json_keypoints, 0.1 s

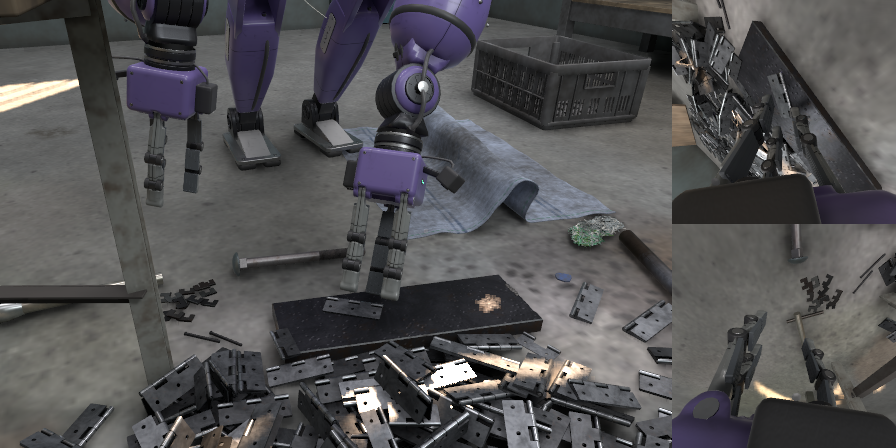R 443 -336 143, 0 -18 -98, 89 -46 9, 60. L 667 -116 58, 39 -37 -84, -62 57 -54, 20. Camera 1181 -395 452, -81 35 -47, 40 92 0
{"right": {"points": [443.0, -314.5, 260.6, 407.8, -318.0, 139.1, 478.9, -354.7, 146.2]}, "left": {"points": [619.9, -71.4, 159.2, 654.4, -104.6, 47.3, 679.3, -127.3, 68.9]}}

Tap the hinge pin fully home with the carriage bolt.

{"right": {"points": [443.3, -314.3, 260.4, 408.2, -317.9, 138.9, 479.3, -354.6, 146.0]}, "left": {"points": [621.5, -70.8, 158.9, 656.1, -104.2, 47.2, 680.9, -126.9, 68.9]}}
